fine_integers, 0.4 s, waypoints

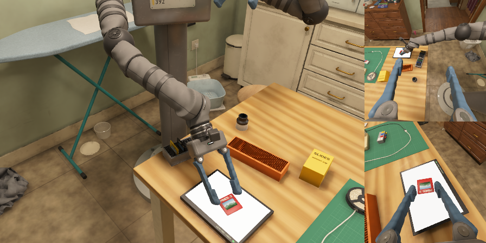R 820 32 36, 69 23 -68, 33 -95 1, 52. L 398 150 396, 49 -60 -63, -85 -49 -20, 124. Camera 1285 -156 669, -77 12 -62, 16 99 -1
82008,3228,3569,-27341,-4608,-11875,5245,39840,15007,39558,22065,-14115,11885,12400

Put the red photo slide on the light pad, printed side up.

81805,3200,4065,-27357,-4616,-11853,7185,39836,15002,39560,22061,-14118,11886,12400
